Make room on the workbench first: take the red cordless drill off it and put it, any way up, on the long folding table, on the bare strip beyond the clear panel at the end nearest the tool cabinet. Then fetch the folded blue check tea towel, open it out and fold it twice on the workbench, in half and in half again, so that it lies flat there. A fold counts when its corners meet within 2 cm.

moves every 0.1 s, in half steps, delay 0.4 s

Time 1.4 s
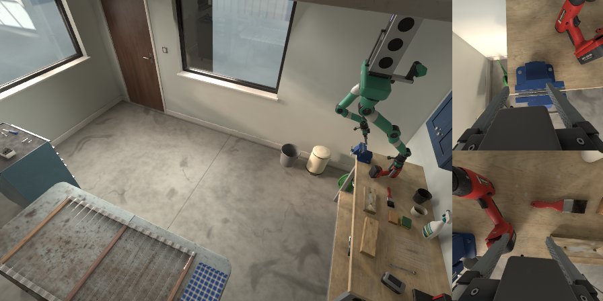C544 R874877580500600500460500408080e832773594 L866877680544588481460500408080e785805716

hold
B500500497
B501501490
B503503481
B504505470
B505506460
B506507451
B508508444
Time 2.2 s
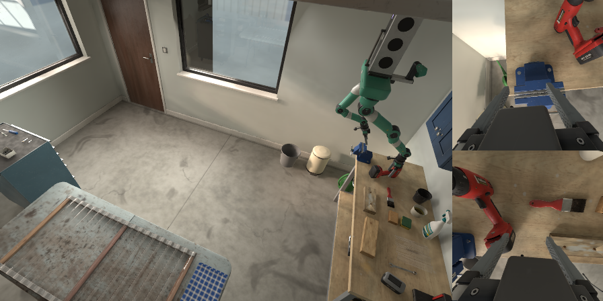C544 R872877578500600500457500410080e831773593 L867877678543588480457500410080e787805716

B509509436
B510510430
B510511424
B511511420
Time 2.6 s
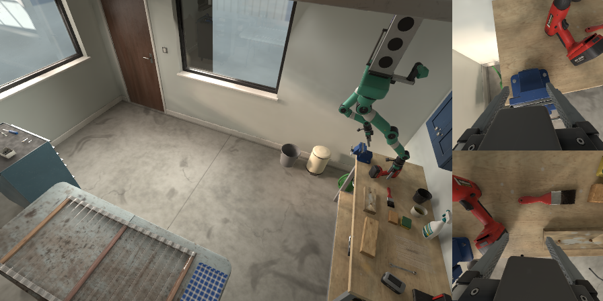C544 R864877570500600500446500416080e825773589 L872877669540588474446500416080e799805717

B512512417
B512512416
B512512416
B511511416
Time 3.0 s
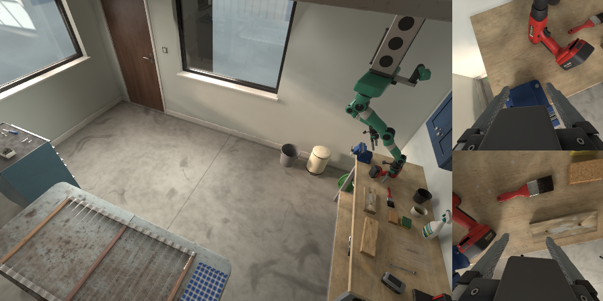C544 R849877558500600500429500430080e815773585 L878877654534588466429500430080e817805716

B511511418
B511511421
B510511426
B509510432
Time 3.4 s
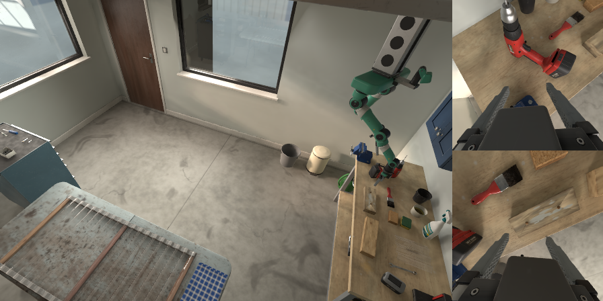C544 R832877550500600500416500446080e806773584 L881877637526588460416500446080e832805712

B508509438
B508508446
B507506454
B505505463
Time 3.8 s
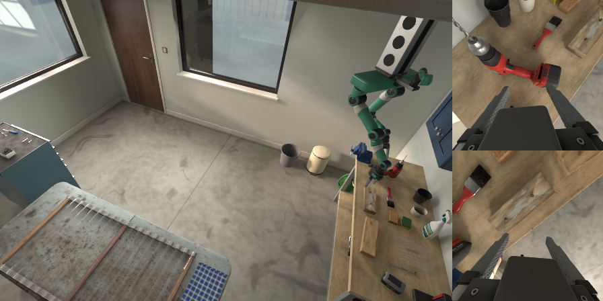C544 R810877545500600500405500469080e792773585 L879877618515588455405500469080e852805701

B503504473
B502503483
hold
hold
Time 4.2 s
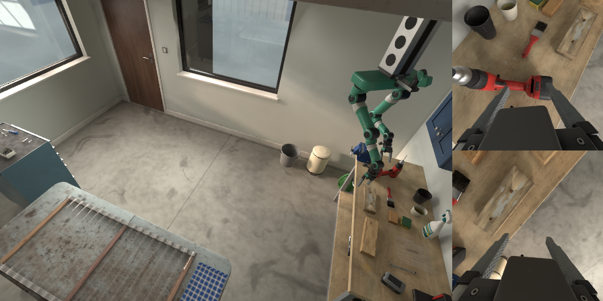C544 R799877544500600500402500481080e787773586 L877876608509588453402500481080e859805695

hold
hold
hold
hold
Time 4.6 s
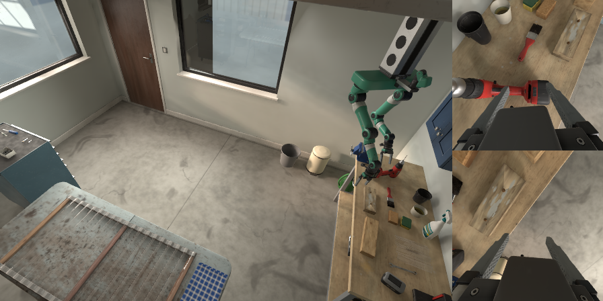C544 R795877545500600500401500485080e784773587 L876876605507588453401500485080e863805691

R499502498
R498504492496502499500
R496510486493502498500
R495512481489504497500
R494516477487504497500
R492516471483506496500e486542526
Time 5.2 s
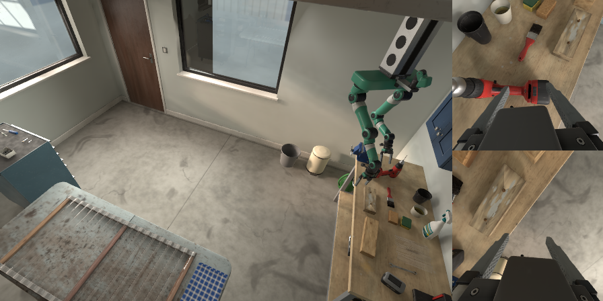C544 R795878545500600499401500485080e784774588 L876877605507588453401500485080e863805692

R490518468481506497500e481556540
R487518466478508495500
R485516465474508494500
R481510466471508493500
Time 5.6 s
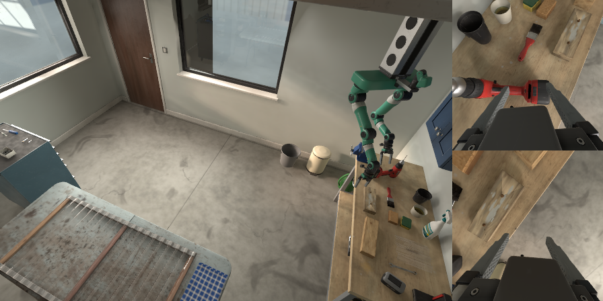C544 R794880541502600493401501488080e783778590 L876876605507588453401500485080e863805692

R477504469469510493500
R475496474467510492500
R472486478465510493500
R469476485463510493500
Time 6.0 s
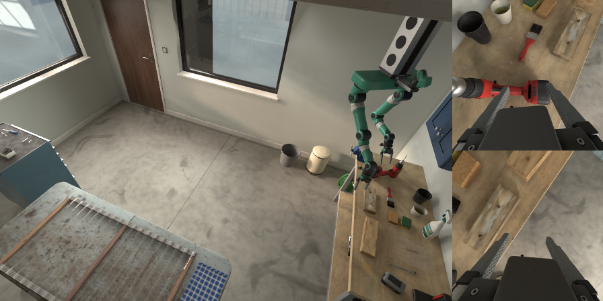C544 R792882536504598481400502491080e780784595 L876876605507588453401500485080e863805692

R469462492461510494500
R472450497461510494500
R476434502459506494500
R482420509458502496500
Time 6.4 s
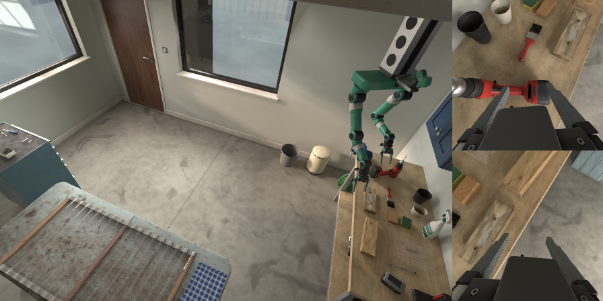C544 R788881532506593464400505496080e776796606 L876877605507588453401500485080e863805692

R489404513456498499500
R494392518456496499500
R500382523457494501500
R502376531459492500500
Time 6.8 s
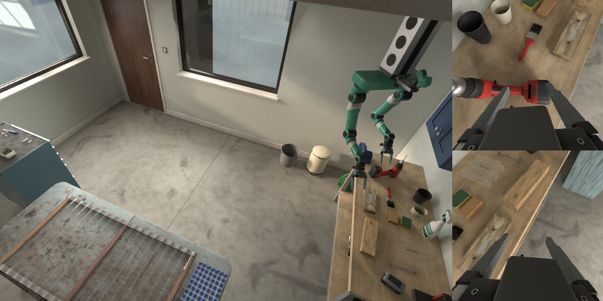C544 R784873532507583444400508499080e772804622 L876877605507588453401500485080e863805692

R503372534459490502500
R502372539462492504500
R502374541464492503500
R503380543466494503500
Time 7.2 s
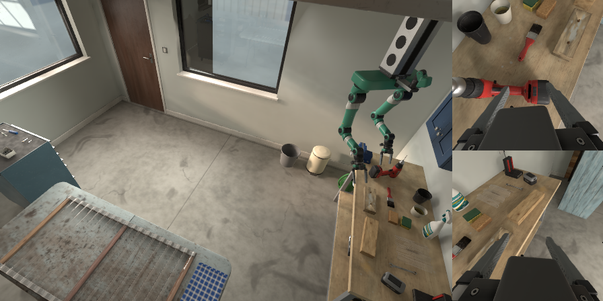C544 R783856535509567426400508495080e769809639 L876877605507588453401500485080e863805692

R503388543468494502500
R500398541472494503500
R499410537476496502500
R500422531480496501500
